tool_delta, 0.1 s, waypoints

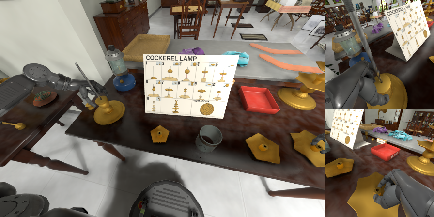R 628 473 154, -49 87 -11, -23 0 97, 8, tips 15 30 124, 15 64 125, 6 44 72, -10 40 64, -21 39 58. L -332 389 380, 35 91 -22, -52 0 -85, 43, tips 15 -7 124, 15 -87 125, 6 -43 73, -10 -41 64, -22 -40 57. Base. Camera 498, -3 78 62, 100 4 0

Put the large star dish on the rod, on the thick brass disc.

R508501490500500500492t502524491i504475490m500500497r500500496l501500497 L487500467500500500501t500500500i500500500m500500501r500500503l501500502 B500500500
